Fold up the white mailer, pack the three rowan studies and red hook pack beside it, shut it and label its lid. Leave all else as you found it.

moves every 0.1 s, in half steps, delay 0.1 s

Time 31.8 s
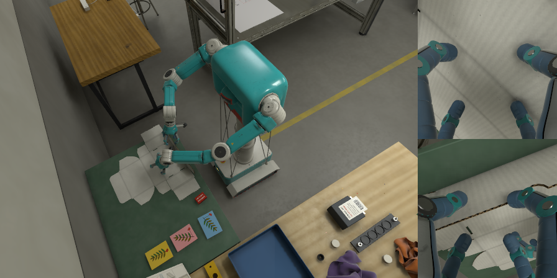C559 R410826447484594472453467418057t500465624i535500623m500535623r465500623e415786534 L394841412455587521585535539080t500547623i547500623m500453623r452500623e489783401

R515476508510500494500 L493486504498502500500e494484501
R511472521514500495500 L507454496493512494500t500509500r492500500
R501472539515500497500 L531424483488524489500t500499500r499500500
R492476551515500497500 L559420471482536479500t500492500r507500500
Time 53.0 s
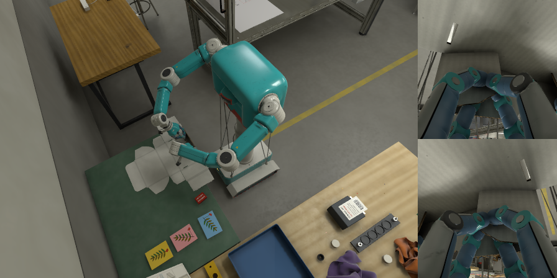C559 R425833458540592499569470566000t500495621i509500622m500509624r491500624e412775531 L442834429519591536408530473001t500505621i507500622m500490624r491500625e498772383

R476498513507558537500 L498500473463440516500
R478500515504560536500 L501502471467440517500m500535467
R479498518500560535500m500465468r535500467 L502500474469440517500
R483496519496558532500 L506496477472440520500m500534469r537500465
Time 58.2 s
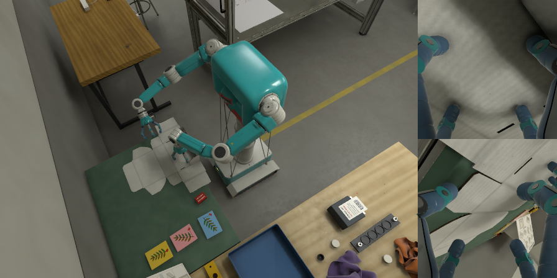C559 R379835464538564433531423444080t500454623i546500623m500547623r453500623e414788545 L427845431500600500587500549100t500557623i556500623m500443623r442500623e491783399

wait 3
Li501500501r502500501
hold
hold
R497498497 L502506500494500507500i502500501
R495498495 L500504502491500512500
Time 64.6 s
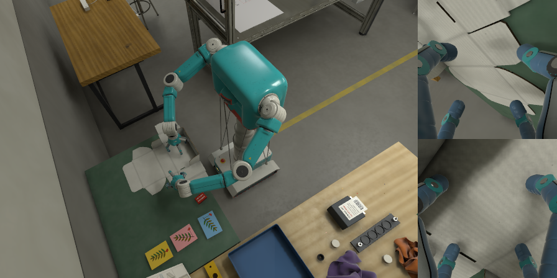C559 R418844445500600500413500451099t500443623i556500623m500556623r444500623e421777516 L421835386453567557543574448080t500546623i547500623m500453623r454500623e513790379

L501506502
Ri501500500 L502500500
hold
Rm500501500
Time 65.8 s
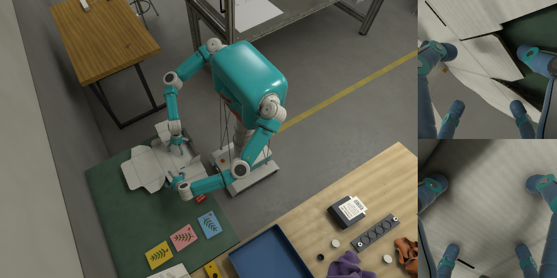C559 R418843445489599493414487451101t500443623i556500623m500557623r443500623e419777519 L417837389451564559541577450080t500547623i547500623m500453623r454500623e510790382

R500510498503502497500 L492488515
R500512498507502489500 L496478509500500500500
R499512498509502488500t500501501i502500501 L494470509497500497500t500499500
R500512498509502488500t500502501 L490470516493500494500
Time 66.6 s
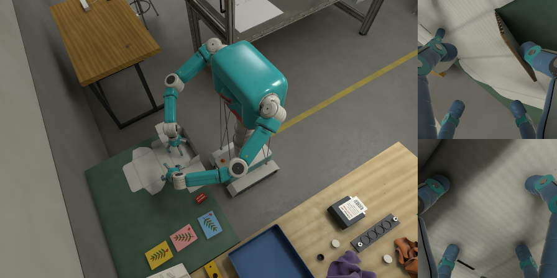C559 R418844444500600499413500451100t500444624i555500623m500557623r443500623e421778516 L412827398455571554545571445083t500549623i547500623m500453623r454500623e506784381

Ri504500500 L470488548486500488500t500496500
Ri505500500r501500501 L472498549484500488500
L474508547484500488500t500496500
Rr502500501 L475518545483500486500
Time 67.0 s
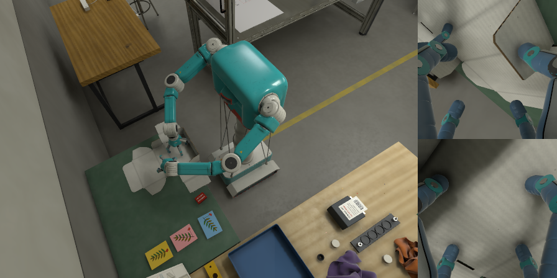C559 R418844444500600499413499451100t500443623i555500623m500557623r442500623e421778516 L406826408462580546550560438081t500547623i547500623m500453623r454500623e497779388

Ri506500500 L475528543483500486500
L476532537484500488500
L483532527486500490500
Ri506500500 L489530520490500491500t500499500
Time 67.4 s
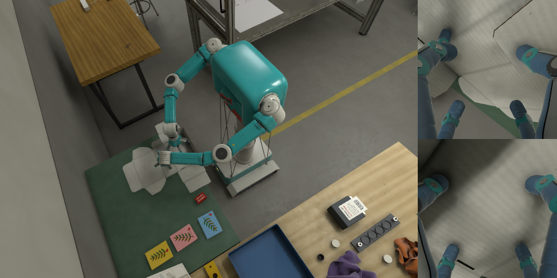C559 R418844444500600499413499451100t500443623i555500623m500557623r443500623e421778516 L401833417470588536556547432079t500545623i547500623m500453623r454500623e488777400

Ri507500500r502500501 L492530515493500494500
L493526511495500497500t500501500
L497516505497500497500
hold
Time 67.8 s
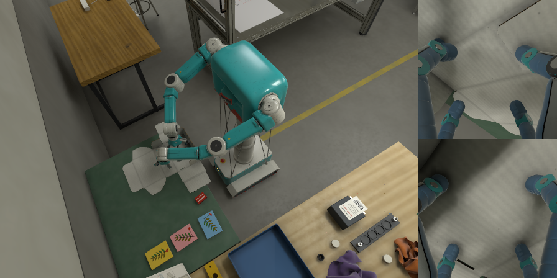C559 R418844444500600499413499451100t500443623i556500623m500557623r443500623e421778516 L399838419474591532558541429078t500545623i547500623m500453623r454500623e484777407

hold
Lt500502501
L502500500t500496501i496500500m500504500r504500500
L507478489507500506500t500488501i488500500m500512500r512500500
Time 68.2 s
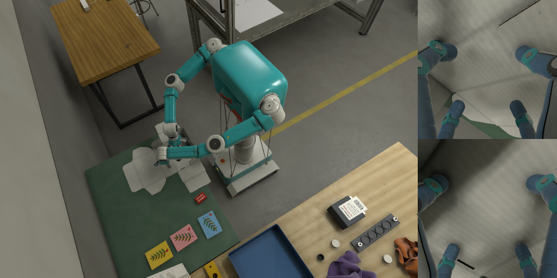C559 R418844444500600499413499451100t500443623i557500623m500557623r443500623e421778516 L400838419475592531558540429078t500545623i547500623m500454623r454500623e484776407

Rr502500500 L515452473512500509500t500488500i488500500r512500500
Ri506500499 L523442456512500509500t500488500i488500500m500512500r512500500
L528448451510500509500i488500500m500512500r512500500e542492428
L529456449503500503500t500494500i495500500m500506500r505500500
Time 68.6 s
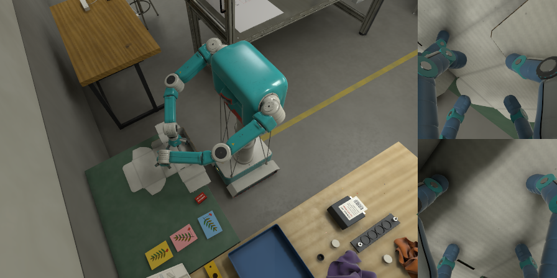C559 R418844444500600499413499451100t500443623i558500623m500557623r443500623e421778516 L404828412469587537555548432051t500531624i533500623m500467624r467500623e492776392

L527460449497502497500t500496500i495500500m500506500r505500500
L519466464485516494500t500496499i497500499m500504499r503500499
Ri503500500r503500501 L512474478475534492500t500492497i489500497m500511496r511500497
L506486485469548492500t500499500i497500500m500502500r502500500
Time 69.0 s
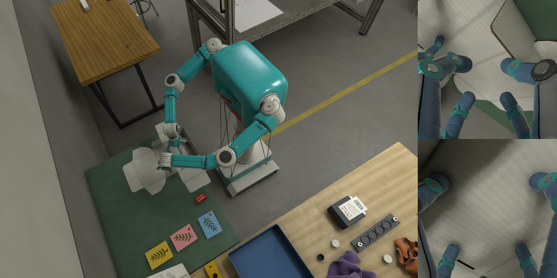C559 R418844444499600499413499451100t500443623i559500623m500557623r443500623e421778516 L409821403477592531547539421038t500525623i527500622m500474623r473500622e493770388

Ri502500500m500500501 L505496489466556494500
L507500489466560494500
Ri501500500 L507500489466560494500i502500501
Rr503500501 L505500489466560496500t500501500m500499500
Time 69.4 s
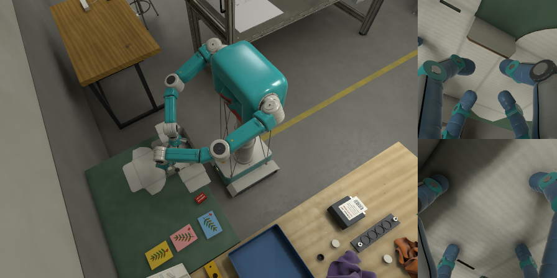C559 R418844444499600499413499451100t500443623i559500623m500556623r443500623e421778516 L410821401491599514508515401039t500526623i526500623m500474623r474500623e487765395

Ri500500501m500501500 L504504491468558496500
L504518491476546496500
Ri499500500 L501530494484530498500
Ri499500500 L500522498492514498500
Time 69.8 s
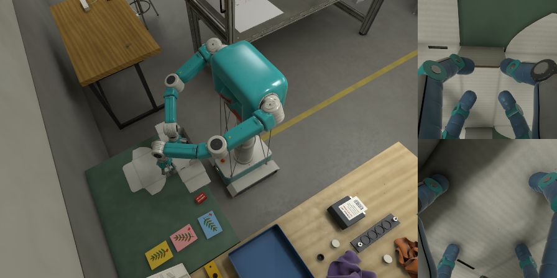C559 R418844444499600499413499451100t500443623i559500623m500557623r443500623e421778516 L411825398495600498474497403040t500527623i526500623m500474623r473500623e485765398

Ri498500500r504500501
Ri498500501
Ri497500501
hold
Ri496500501
L500500498
Rr505500501 L499500498
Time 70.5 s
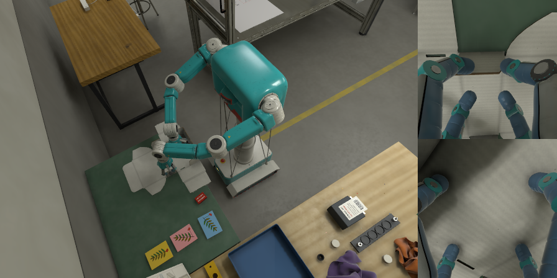C559 R418844444499600500413499451100t500443623i559500623m500557623r442500623e421778515 L411826398496600497473496404040t500527623i526500623m500474623r473500623e485765399

Ri495500501
hold
hold
Ri494500502 L501514502t500495500i495500500m500505500r505500500
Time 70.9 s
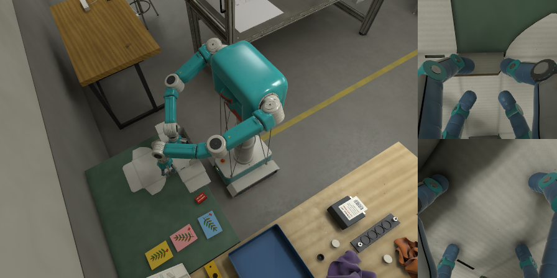C559 R418844444499600500413499451100t500443623i559500623m500557623r442500623e421778515 L411826398496600497473496404040t500527623i526500623m500474623r473500623e485765399

Rr506500501 L501530502501500502500
L501536502t500495500i495500500m500505500r505500500
Ri493500501 L501530502t500495500i494500500m500505500r505500500
L501518502t500495500i494500500m500505500r505500500
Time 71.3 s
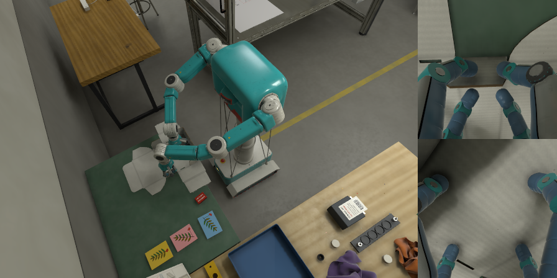C559 R418844444500600499413499451100t500443623i558500623m500557623r442500623e421778515 L411833399495600498473496404029t500521623i521500623m500479623r478500623e485769400

Lt500495500i494500500m500505500r505500500
Ri493500501m500499500r507500500 Lt500495500i494500500m500505500r505500500
R503512505 Lt500495500i494500500m500505500r505500500
Ri492500501 Lt500495500i494500500m500505500r505500500
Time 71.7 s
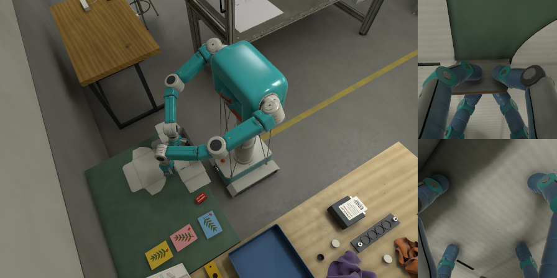C559 R418844444499600499413499451100t500443623i558500623m500557623r442500623e421778516 L411834399495600498473496404018t500515623i515500624m500484623r484500623e485770400

Rr507500501 Lt500495500i494500500m500506500r505500500
R503512505 Lt500495500i494500500m500506500r506500500
Rr508500501 L502496500t500495500i493500500m500506500r506500500
R503514505i491500501 L515490508497500503500t500494499i493500499m500506499r506500499e516492467
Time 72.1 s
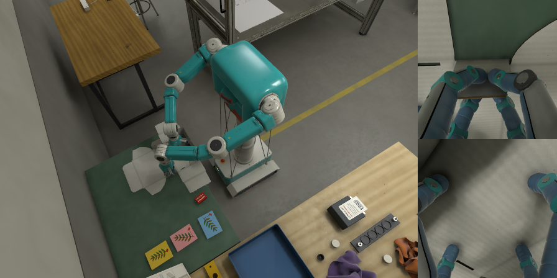C559 R418844444499600499413499451101t500443623i558500623m500557623r442500622e421778516 L411834399495600498473496404007t500510624i510500625m500489624r489500624e485770400

Rr508500502 L527484515496500507500t500498499i496500498m500503498r503500498
L536484521495500511500t500489493i483500488m500517489r517500489
Rm500498500 L539488524495500511500t500480486i471500476m500529478r528500478
Ri491500501 L539490524495500511500t500475480i465500467m500535469r534500470
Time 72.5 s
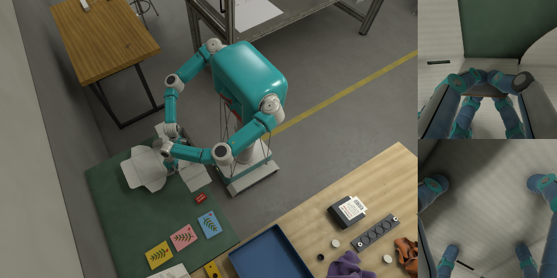C559 R419844444499600499413499451100t500443623i556500623m500556623r442500623e421778515 L418832402488599493474490404003t500508623i507500623m500491623r492500622e493769387

R499514506r509500501 L539492526495500511500i466500469m500534470r532500472
Ri493500501 L538500530495500511500t500477482r531500473
Rm500501501 L538506532495502511500
Rr510500502 L538518532495502511500r530500474
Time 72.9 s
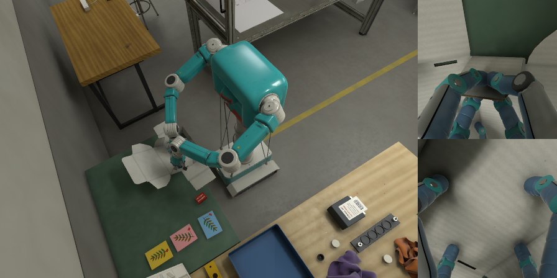C559 R419844444500600499413499450098t500443623i554500623m500555623r442500623e421778516 L426831406478597487476482405002t500507622i506500623m500492623r493500622e500769380

Ri496500502m500502501 L538528532497502512500
Ri497500502m500503501 L536540531498504508500r531500473
Rm500503500 L532548528499504504500
Ri497500501r509500501 L522546520
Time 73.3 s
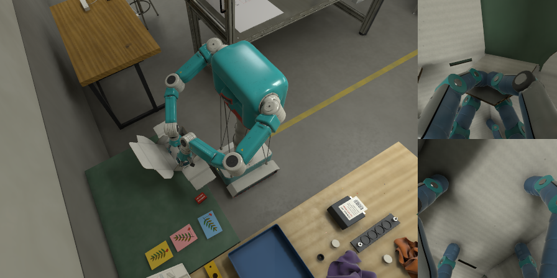C559 R419844444499600499413499451100t500443623i555500624m500557624r444500624e421778515 L432833410468593481479474406002t500507621i506500623m500491623r493500621e504772377

Ri497500501m500500499 L510538511505504495500
Ri498500500
Ri498500501
Rr507500500
R500514502500506498500i498500501 L499528504
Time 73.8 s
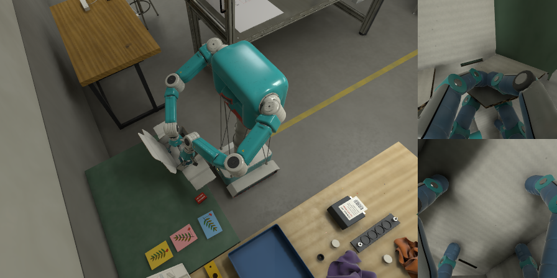C559 R419844444499600499413499451100t500443623i555500623m500557623r445500624e421778515 L433835411467593481479474406002t500507621i506500623m500491623r493500621e505772377

R498514501500510498500 L501528504504502493500
R498514501502510500500i499500500 L501526504
R498514501502510500500r505500500 L501524504
R498514501502510499500i499500501r504500501 L503522505506502493500
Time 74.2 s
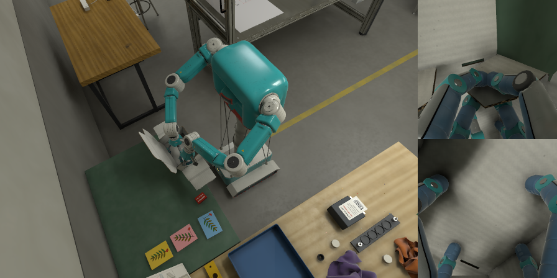C559 R419844444499600499411499455100t500443623i555500623m500557623r446500623e421778516 L434835411468593481479474406002t500507621i506500623m500491623r493500621e505772377

R498514501502510499500r503500501
R498514501502512500500i499500501 L503520505
R497514503502512500500i500500501r502500501e502500499 L505518505504502493500
hold
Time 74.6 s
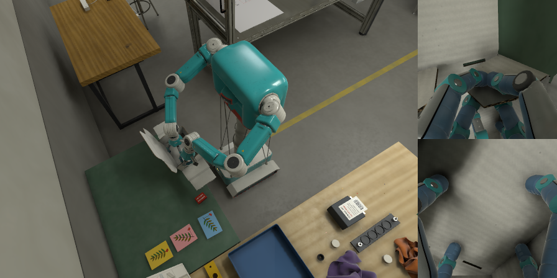C559 R418844444499600499408499460100t500443623i556500623m500557623r446500623e421778516 L434835411469593482479475406002t500507621i506500623m500492623r493500621e505772377

R499514504r501500501
Ri500500501r500500501
hold
R499512504t500505500i496500500m500495500r506500500 Lt500479486i469500473m500531474r528500477
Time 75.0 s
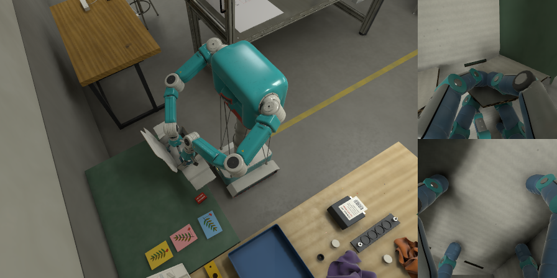C559 R418844444499600499408499461100t500443623i556500623m500557623r446500623e421777515 L434835411469593482479475406002t500507621i506500623m500492623r493500621e505772377

R499502504t500513500i488500500m500487500r512500500 L503518505503498495500t500483489i474500480m500526480r523500483
R501490504502500499500 L505518505503496497500t500486492i478500484m500522484r519500487
R503478503500490498500t500509500i488500500m500489500r505500500 L507516506503494497500t500489494i482500487m500519488r516500490
R507466504500480500500t500504500i495500500m500495500r504500500 L507514506503494497500t500490495i484500489m500516489r514500492
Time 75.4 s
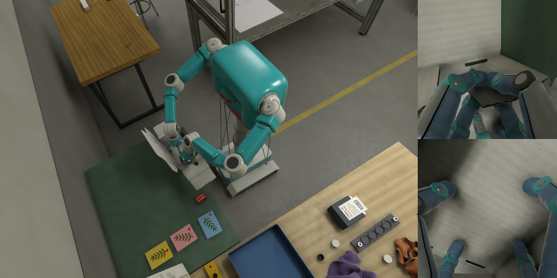C559 R418843445500600500408500460078t500455623i547500623m500546623r456500623e420776516 L434835412469593481482475405002t500507622i506500623m500491623r493500621e505773377

R513464505500474500500t500496500i499500500m500499500r501500500 L505514505503494497500t500491496i485500491m500515491r512500493
R513462505500472500500t500500501i488500498m500488498r514500498 L505512505501494496500t500492496i487500492m500513492r511500494
R507438504500482500500t500502500i497500500m500499500r502500500 L505512505t500493496i488500493m500512493r510500495
R501412506500492500500t500509499i490500499m500490499r510500499 L505512505t500494497i490500494m500510494r508500496
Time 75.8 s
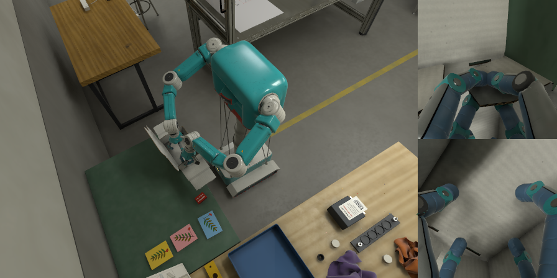C559 R421835446500600500417500444071t500454623i541500623m500539622r461500623e418772518 L435836412471593480486475404003t500507622i507500623m500491623r493500621e505774378

R492412523497490503500t500503500i503500501m500504501r495500501 Li491500495m500509495r507500497
R481430545494480507500 L505510505t500495498
R464462570494470509500e460472581 L505510505i491500495m500509495r507500497
R456490586491462510500t500499500 L505510505i492500496m500508496
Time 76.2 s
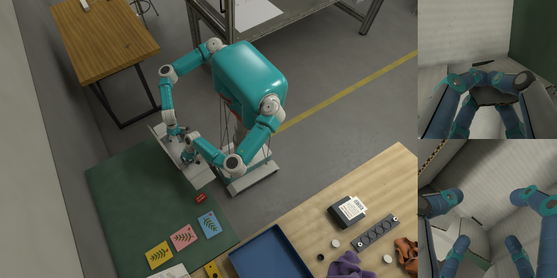C559 R418818453496600496425495434068t500459623i540500623m500540623r460500623e410764529 L436837413471594480486475404004t500508622i507500623m500491623r492500622e505774378

R455504592491458512500 L505510505r506500497
R455504592488458514500 L505510505t500495498i493500496m500507496
R455504592489458512500 L505510505r505500498
R455504592491458512500 L503508505t500496498i494500497m500506497
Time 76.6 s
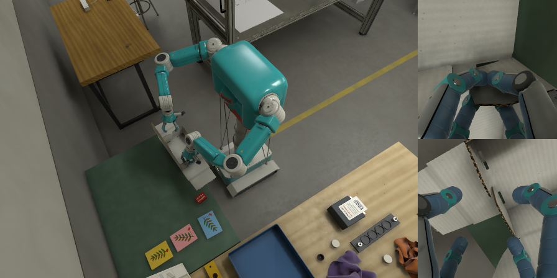C559 R407819472489598486450482415070t500458623i541500623m500541623r459500623e405763555 L437838413471594480486475404004t500508623i507500623m500491624r492500622e505775378

R455506592490458514500 L503508505r504500498
R457510590490462514500 L503508505i495500497
R466528588489470520500 L505510505m500505497
R478548581490480524500e529504593 L505510505m500506497
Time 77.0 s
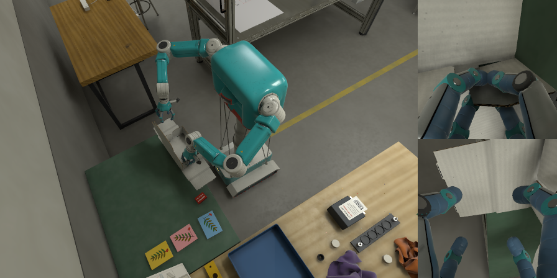C559 R397821492484595475479472406070t500458623i541500623m500541623r458500623e409762580 L437839414471594480486475404005t500508623i507500623m500490624r492500622e505775378

R490568574491492529500e531518576 L504512507t500495498i494500497r505500498
R497572561491500529500 L505512505t500494497i492500496m500508496r507500497
R504544536493502519500 L505512505
L505512505502500499500
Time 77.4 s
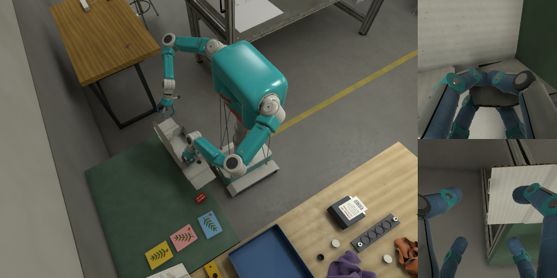C559 R395836507467589467491463408070t500458623i542500623m500541623r458500623e415766593 L437839414471594480486475404004t500508623i507500623m500491623r492500622e505776378

hold
hold
R505522505498504510500 L503510503
R510542509495506519500 L503508503
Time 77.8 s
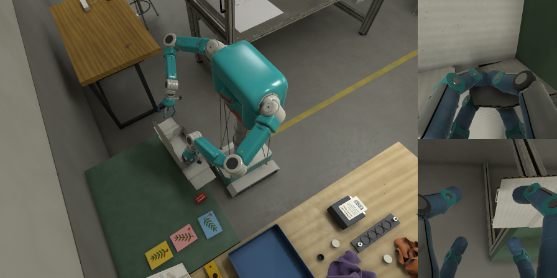C559 R395836507464587467491461408070t500458623i542500623m500541623r458500623e415768593 L437839414470593480487476404004t500508622i507500623m500491623r492500622e505776378

R512546509494504523500 L503504503500500498500
R505538505495504521500 L501502502
R493522494497504514500 L500500500500500500500
R479506485 L500498500
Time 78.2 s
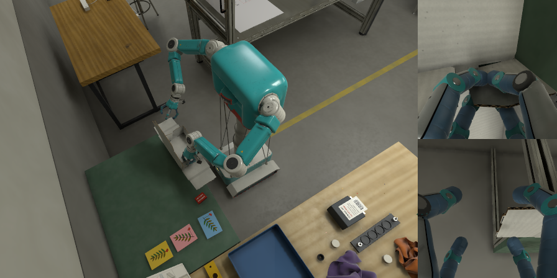C559 R396846508450580465494457410070t500458623i542500623m500541623r458500623e418778594 L437839414471594480487476404004t500508622i507500623m500491623r492500622e505776378

R474498481 L498496500i493501497
R473494483 L498496501
R484480488499500498500 Li493501497m500507497
R495466495497500497500
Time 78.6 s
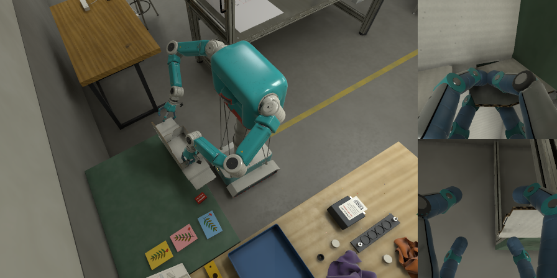C559 R391846504449579465494457410070t500458623i542500623m500541623r458500623e416778591 L437838414470593480487476404004t500508623i507500623m500491623r492500622e505775378

R500460500495502497500 L500500500i494501497m500506497r507501497
R502460500493504496500e496472509 Li495501497r506501497
R502452499488504491500 Lt500495498i495501498m499505498r506501497
R506444493481506483500 Li496501498r505501497
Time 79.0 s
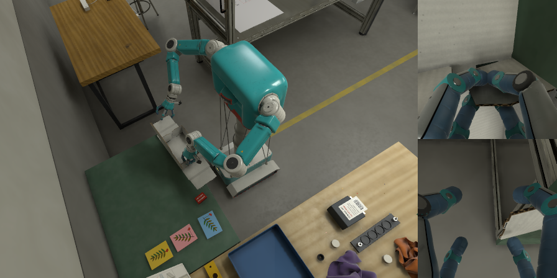C559 R391837504451579462491453412070t500458623i542500623m500541623r458500623e416771593 L437838414471594480487476404005t500508623i508500623m500491623r492500622e505775378

R510438486479506476500 L500500502500502502500i496501498m499504498r505501497
R513440479478506472500 Lt500496498i496501498r504501498
R518444469479504466500 Li497500498m500503498r503501498
R522450460482502463500 Lt500497499i497500499m500502499r502501499
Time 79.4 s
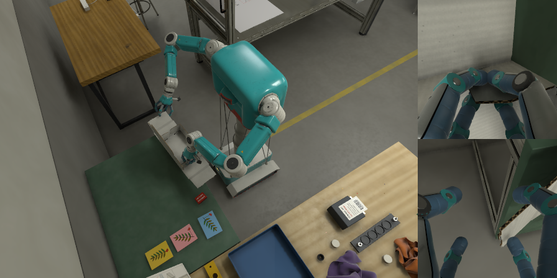C559 R393825500464580452477443421070t500458623i541500623m500541623r458500623e416764596 L437838414470593480487476404005t500509623i508500624m500490624r492500622e506775378

R526462453487496460500 Lr502501499
R527472449492488457500 Lt500497498i496500498m500503499r505501498
R524480444496478458500 Lr504501498
R525488438499470463500 Lt500498498i497500498m500502499
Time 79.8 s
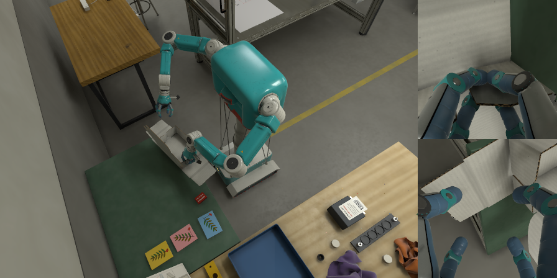C559 R399818489493583444464446424070t500458623i542500623m500541623r458500623e412762588 L437838414469593481487476404005t500508623i508500624m500490623r491500623e505775378

R529496439500470467500 Lt500497499
R531502440501472469500 Lt500495498i494501497m500505498r506501497
R533506440502474476500 Lt500493497i491501496m500508496r509501495
R533510442503478480500 Li491501496r509501495
